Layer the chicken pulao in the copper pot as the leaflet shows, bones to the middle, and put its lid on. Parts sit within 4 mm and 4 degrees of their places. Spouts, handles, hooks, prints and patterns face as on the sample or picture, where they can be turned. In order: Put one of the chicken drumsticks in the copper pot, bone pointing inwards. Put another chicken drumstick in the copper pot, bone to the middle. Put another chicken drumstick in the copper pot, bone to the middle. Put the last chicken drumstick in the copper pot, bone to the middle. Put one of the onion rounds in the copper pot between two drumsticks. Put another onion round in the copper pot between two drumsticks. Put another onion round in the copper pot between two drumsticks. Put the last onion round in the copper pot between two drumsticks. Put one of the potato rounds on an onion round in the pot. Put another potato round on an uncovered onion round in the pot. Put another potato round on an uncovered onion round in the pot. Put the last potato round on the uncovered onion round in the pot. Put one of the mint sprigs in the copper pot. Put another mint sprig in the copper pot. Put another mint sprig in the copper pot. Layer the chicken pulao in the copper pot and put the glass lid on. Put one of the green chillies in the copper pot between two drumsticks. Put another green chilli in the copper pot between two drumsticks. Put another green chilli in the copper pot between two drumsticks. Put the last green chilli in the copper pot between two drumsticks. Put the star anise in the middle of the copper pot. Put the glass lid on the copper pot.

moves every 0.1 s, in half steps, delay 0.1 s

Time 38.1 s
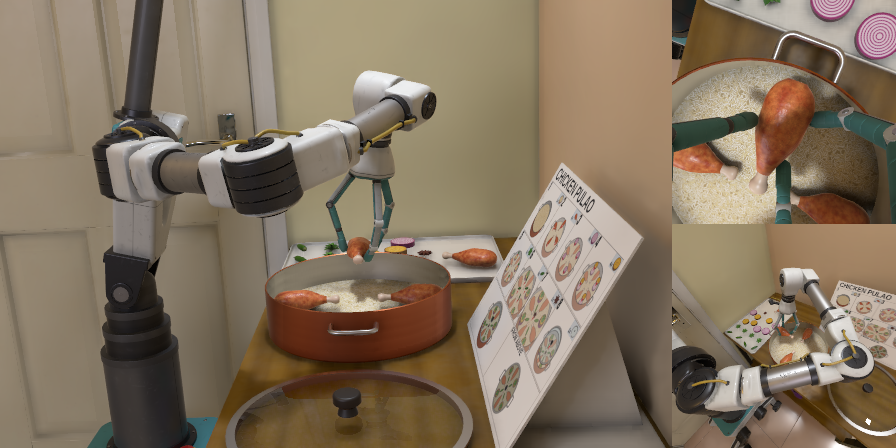C515 R506615614485599508596517478052t500466699i529516699m473515700e470561535

R498560501500502500500
R497558504
R497548502
R497532504
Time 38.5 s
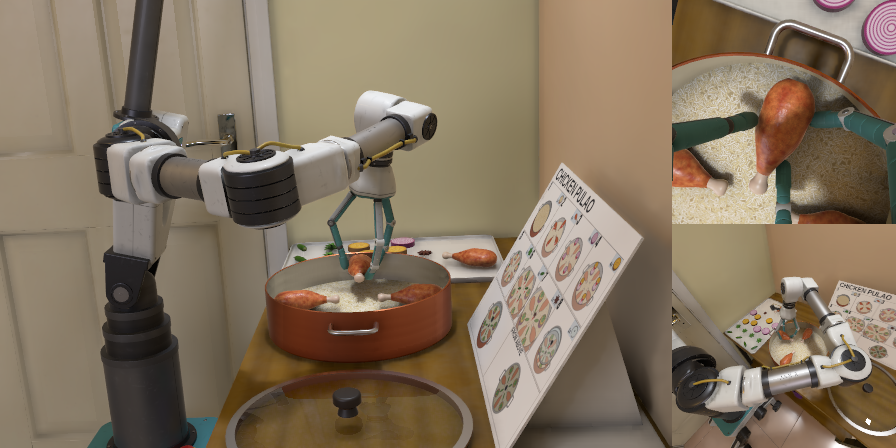C515 R506625614485598508596517477052t500466699i529516699m473515700e469566534

R498518501
R498506501
hold
hold
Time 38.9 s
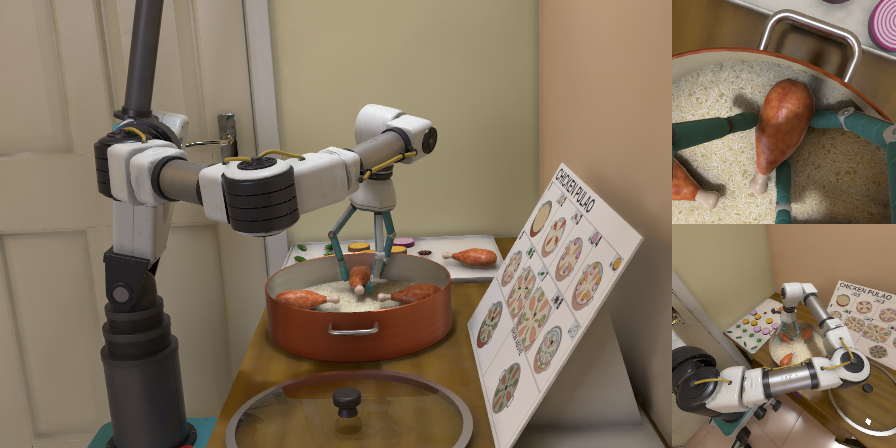C515 R506629614485598509596517477052t500466699i529516699m473515700e469567534

Rt500506499i496495499m504495499
Rt500502500i499498500m501498500
R499494503t500499500i501500500m499500500
Rt500499500i501501500m499501500
R499494503t500499500i502501500m498501500
R499492503t500498500i502501500m498501500
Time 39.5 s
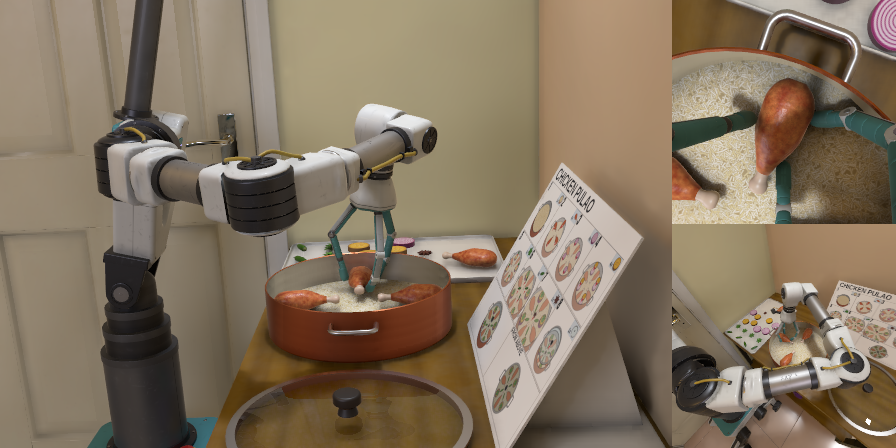C515 R506628614485598509596517477056t500464700i530517700m471516700e469567534

R500484500
R503474501
R507454501m497502500
R516436505500504500500t500501500i501501500m498502500
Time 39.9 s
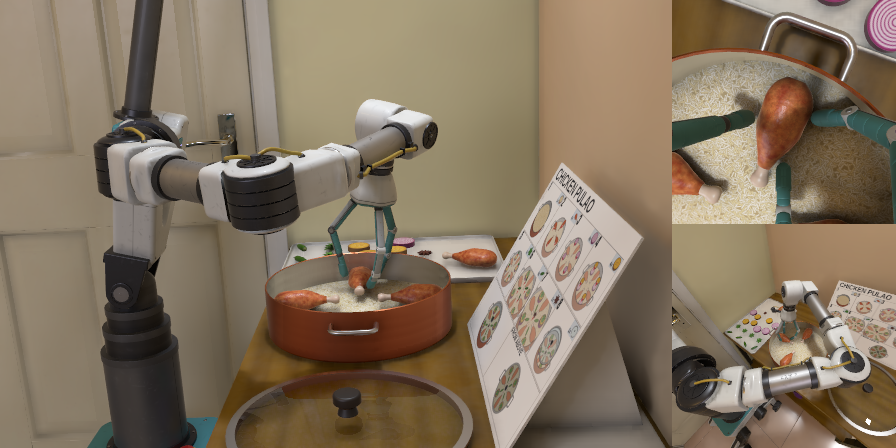C515 R507624614485598509596517477060t500462700i532518700m469517700e469565534

R541430525496522500500e531464531
R565436546491542500500e551460554
R577456565487562501500e559460570
R577474569486576499500e556470572
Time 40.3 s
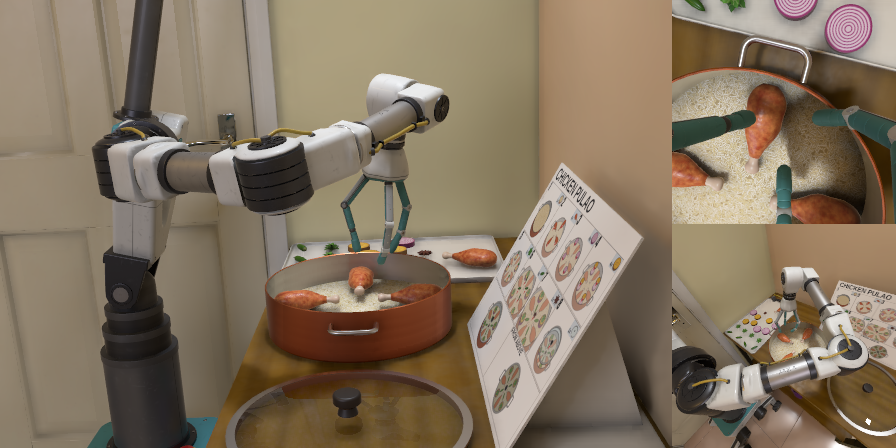C515 R517614620486599508589516457061t500463700i532518700m468518700e477559543

R572486568485582497500
R572494568486586496500
R572500568487586498500
R572504568489586497500
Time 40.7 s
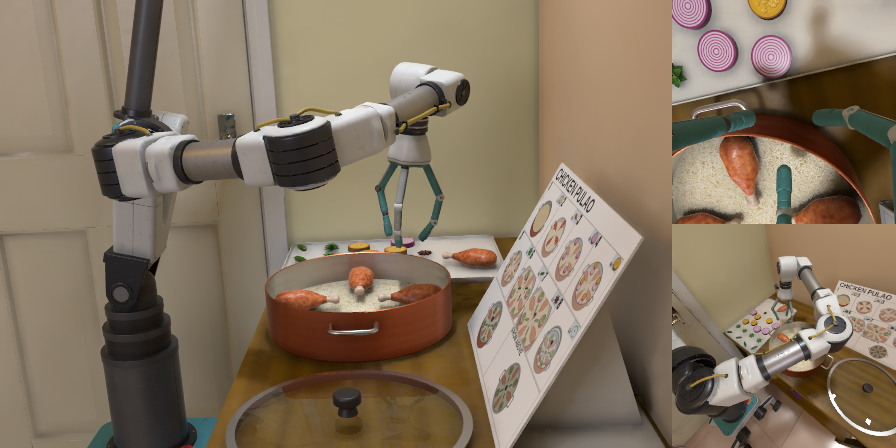C515 R530613631490599505557510419061t500463700i532518700m468518700e486555556

R570506569490586494500
R570510569490586494500
R569512567490586494500
R569516567492586493500
